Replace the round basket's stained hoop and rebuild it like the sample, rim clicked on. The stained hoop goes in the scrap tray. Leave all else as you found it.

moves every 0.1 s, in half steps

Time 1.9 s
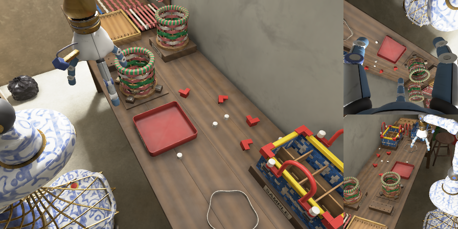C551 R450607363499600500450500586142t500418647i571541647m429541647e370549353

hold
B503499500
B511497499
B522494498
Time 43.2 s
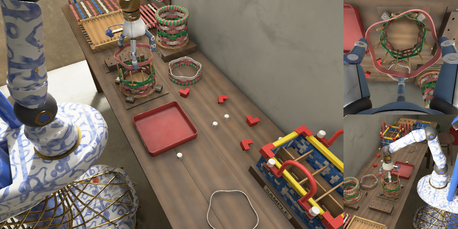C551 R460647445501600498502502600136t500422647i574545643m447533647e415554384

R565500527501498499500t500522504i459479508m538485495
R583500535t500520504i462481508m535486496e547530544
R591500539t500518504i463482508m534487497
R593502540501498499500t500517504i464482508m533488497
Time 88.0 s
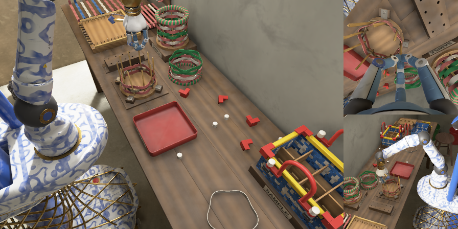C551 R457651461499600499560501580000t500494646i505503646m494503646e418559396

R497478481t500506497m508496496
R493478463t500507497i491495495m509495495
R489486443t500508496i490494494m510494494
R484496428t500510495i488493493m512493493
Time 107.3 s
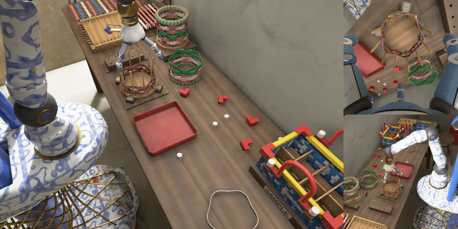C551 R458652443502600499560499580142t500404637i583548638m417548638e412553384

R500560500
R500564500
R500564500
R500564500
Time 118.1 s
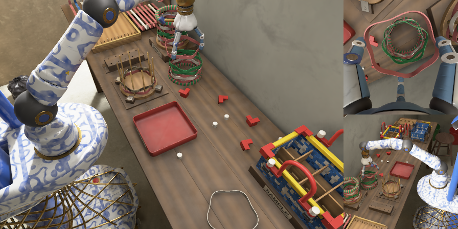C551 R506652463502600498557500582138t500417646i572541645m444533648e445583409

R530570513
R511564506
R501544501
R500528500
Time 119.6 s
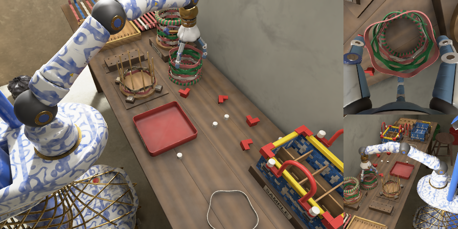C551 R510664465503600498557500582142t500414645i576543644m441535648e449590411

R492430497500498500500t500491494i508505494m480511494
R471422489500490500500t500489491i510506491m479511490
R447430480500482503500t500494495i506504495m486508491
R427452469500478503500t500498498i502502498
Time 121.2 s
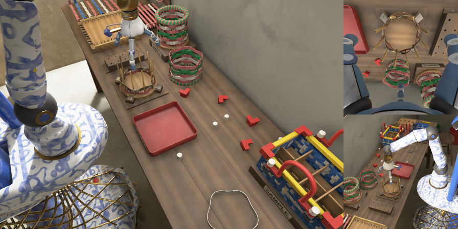C551 R458645444501600500501500600142t500404638i584548638m417548638e413553382

hold
R500502500
R501518499501500501500
R501534499503500503500
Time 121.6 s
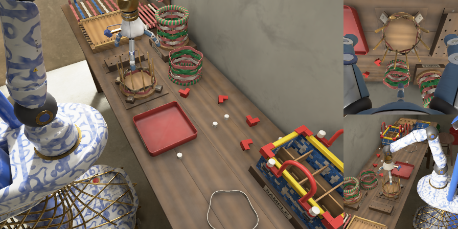C551 R458647444500600500501500600142t500404638i584548638m417548638e413553383

R500546500
R500556500
R500558500
R500558500
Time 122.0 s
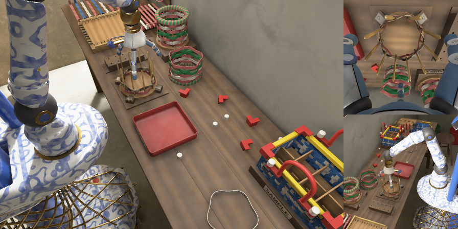C551 R457659444499600501502499600142t500404638i584548638m417548638e417555386

R500558500
R500558500
R500556500
R500550500
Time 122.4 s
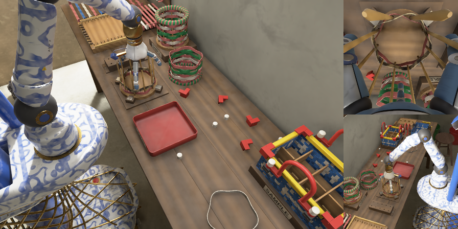C551 R457672444499600501502499600142t500404638i584548638m417548638e422558391

R500538500
R500526500
R500512500
hold
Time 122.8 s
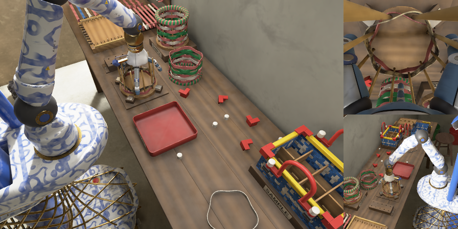C551 R458678444499600501502499600142t500404638i584548638m417548638e424560394

hold
Rt500503503i496498503m503498503
Rt500509506i492495506m508495506
Rt500513508i489493508m512493508
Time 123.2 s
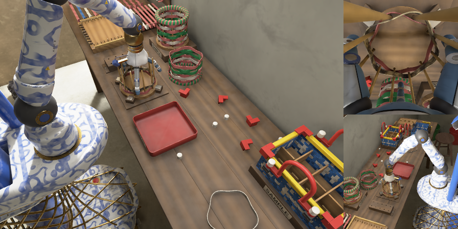C551 R457678444499600501502499600142t500409642i579546641m421545642e424560394

Rt500513506i489494507m512493506
Rt500510504i490494505m511493504
Rt500501500i496498501m509495501
Rt500494497i501500500m510494501
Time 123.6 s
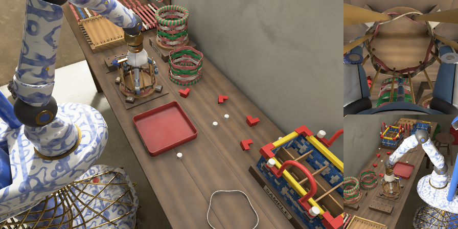C551 R457678444499600501502499600142t500416645i573543645m435538647e424560394

Rm510494500
Ri502501499m510494500
Rm510495500
Rt500514506i491495504m506497501
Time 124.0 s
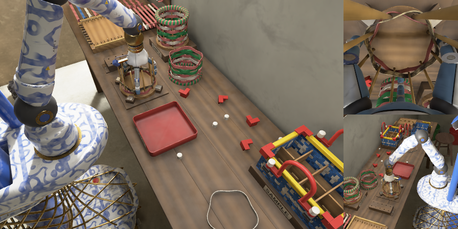C551 R458678444499600501502499600142t500411643i576543644m443533646e424560394

Rt500528509i473485509m523487501
Rt500540508i456475508m539478496
Rt500540505i450471505m546474492
Ri450470505
hold
Rm546475491
Ri451470505
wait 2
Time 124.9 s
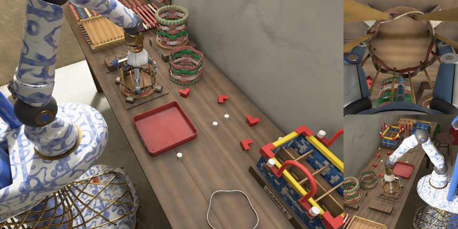C551 R458678444499600501501499600136t500421647i573543645m444532647e424560394

R501496501503502497500
R501490501t500537504m547476491
R501484501
R501482501
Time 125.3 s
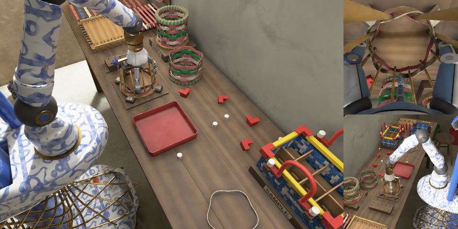C551 R458676444499600501502499600136t500421647i573543645m444532647e423560393

R501486501500500497500
Rt500536504i450470505m548477491
hold
hold
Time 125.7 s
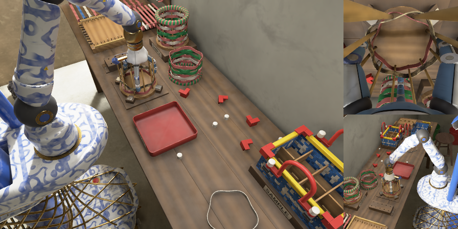C551 R458675444500600501502499600136t500421647i573543645m444532647e423559392

R501490501
R501484499502500496500
R501478499m548478491
R500472500
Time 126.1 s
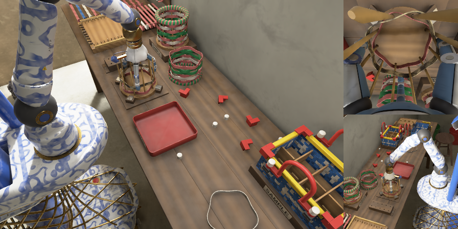C551 R458672444501600501502499600136t500421647i573543645m445532647e421558391

R501472501
R500474500
R500474500
R500474500
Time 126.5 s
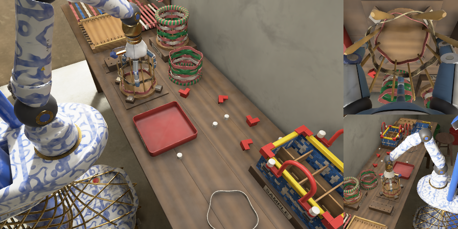C551 R458668444501600501502499600136t500421647i573543645m445532647e420557389

R500480500t500535504i448471505m548479491
hold
hold
hold
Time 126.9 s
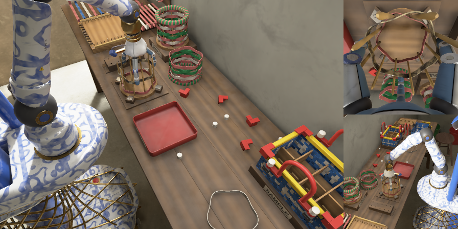C551 R458666444501600501502499600136t500421647i573543645m445533647e419556388

R501492499
R501484499499500499500
R500478500
R500476500i447471505m549479491
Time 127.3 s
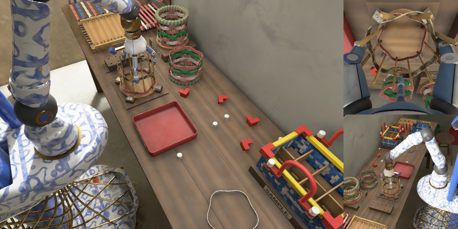C551 R458663444502600500502500600136t500421647i573543645m445533647e418556388

R500474500
R500474500
R500474500
R500476500
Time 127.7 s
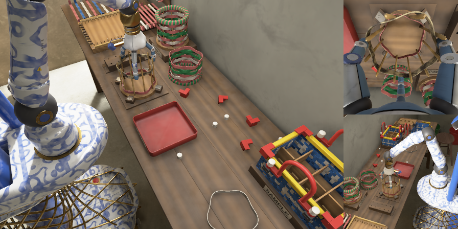C551 R458659444501600500502500600136t500422647i573544645m445533648e417555386

R500482500
Rt500533505m550480491
hold
hold
R500492500500500500500
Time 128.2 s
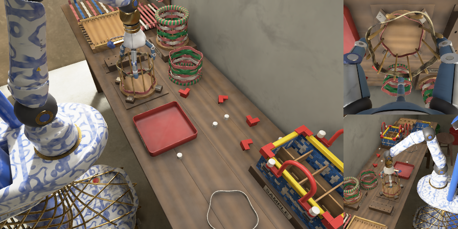C551 R458657444501600500502500600136t500421647i573544645m445533647e416554385

R500486500497500503500
R501480501
R500476500
R499470499t500532504i446471504
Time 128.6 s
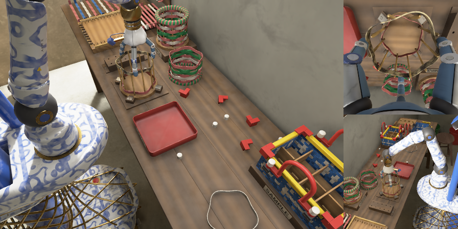C551 R458654444499600498502502600136t500421647i573544645m445533648e416555386

R499466499
R500464497
R499464499
R499476499t500531504i446470504m550481490
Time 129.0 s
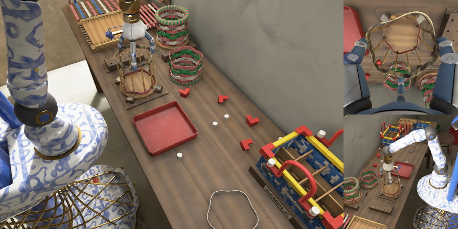C551 R458647444499600499502501600136t500422647i573544645m445533648e414553383

R500494500
hold
hold
hold
